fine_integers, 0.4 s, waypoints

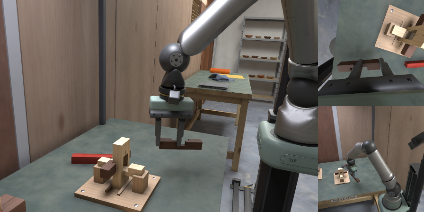R 313 -373 959, -1 0 -100, 39 -92 0, 47. Base. Camera 920 -218 1227, -92 -29 -26, -31 95 6
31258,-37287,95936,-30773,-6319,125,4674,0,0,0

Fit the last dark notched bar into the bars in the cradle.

38286,-39047,99562,-26956,-16158,64,3677,-22,1,0
